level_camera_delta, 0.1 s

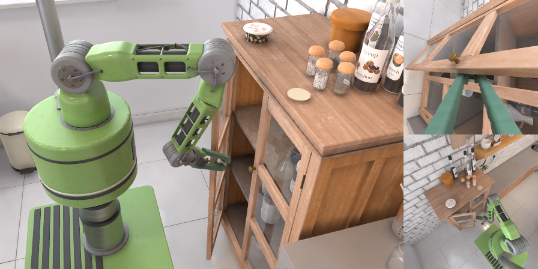R 108 1086 1170, 58 63 53, 52 -78 36, 14. Camera 1898, 1 62 78, 100 -2 0

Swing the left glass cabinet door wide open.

R449499509492502511500
